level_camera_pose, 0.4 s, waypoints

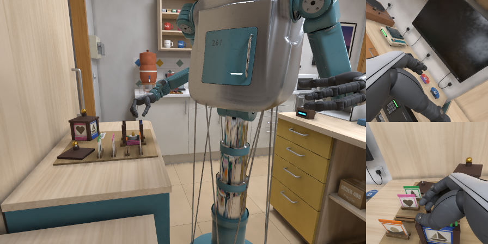R -198 223 1001, 5 63 -78, -100 -4 -9, 16, tips 15 31 124, 24 62 125, 6 62 125. L 255 49 446, -91 15 38, 36 -16 92, 96, tips 15 12 123, 21 -106 124, 4 -106 125. Base. Camera 375, 0 25 97, 100 -1 0
R450556500505563422400496491016t500500500i500500500m500500500 L564512362409515538536484592096t500500500i500500500m500500500 B500500500

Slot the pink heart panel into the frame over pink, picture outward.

R445535476512534407401513492016
